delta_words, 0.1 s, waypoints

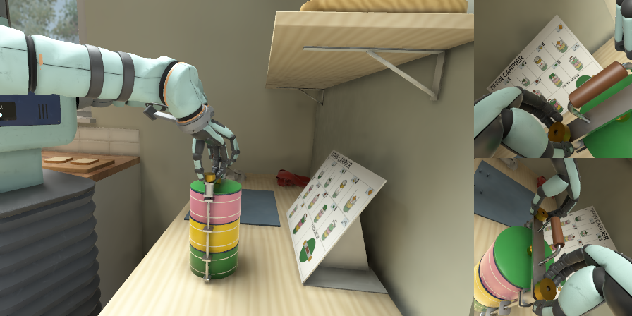R -53 141 543, 0 100 0, 68 0 73, 27, tips 12 20 104, 20 59 105, 6 60 106. L -33 142 687, 0 100 -1, -99 0 -11, 26, tips 13 -20 104, 20 -59 105, 6 -59 105. Base. Camera 1259, 1 19 98, 100 -4 0

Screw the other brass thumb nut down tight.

R left 1 away 2 cw 2 close 21t501514496i499493498m500493497 L away 2 cw 2 close 20t501484496i499509498m499508498 B500501499
